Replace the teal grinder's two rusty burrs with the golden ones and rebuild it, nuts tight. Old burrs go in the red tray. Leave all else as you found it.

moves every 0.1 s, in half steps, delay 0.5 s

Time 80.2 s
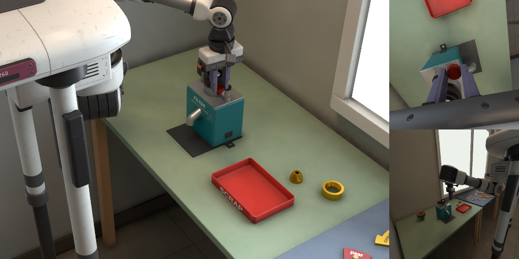C538 R520750617500600501407500463024e432678632

R478580460500612500500
R480586465500612500500e508550509
R483596472500610500500
R487602479500600500500
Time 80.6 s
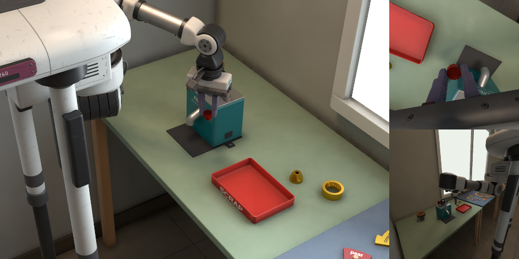C538 R513762606500600500406500533024e428687634

R492588488500570500500
R496566495500536500500
R500542500
R500524500500502500500
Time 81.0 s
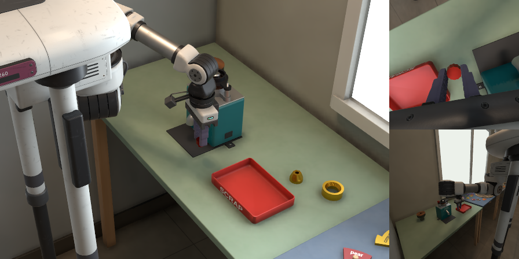C538 R508779598500600500460500592024e430697636

hold
hold
R498502501500500500510
R498500501500500500514
